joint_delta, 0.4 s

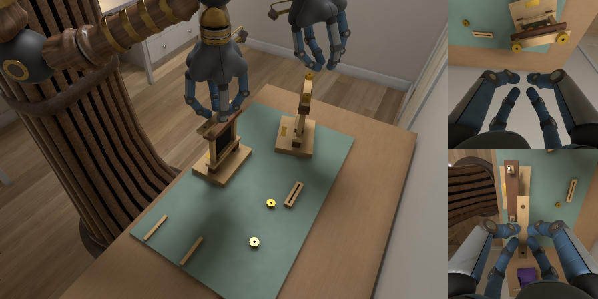R joints 7 -1 -30 116 -1 -115 76, 472 -72 275, 0 -1 -100, 59 -80 1, 22, tips 0 -22 177, 21 2 176, 2 20 176, -23 -2 177. L joints 58 40 -93 110 27 -86 -3, 674 159 329, 39 -6 -92, -59 75 -29, 26, tips 0 23 178, 23 0 179, 0 -23 179, -23 0 179. Torso joints 692. Base. Camera 714 -577 720, -29 64 -72, 92 40 -2

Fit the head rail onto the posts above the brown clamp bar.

R452511458463510531580485t500502499i496498498m498496498r505502497 L500500500500500500500501t500501500i500500500m500500500r500500500 B500500500
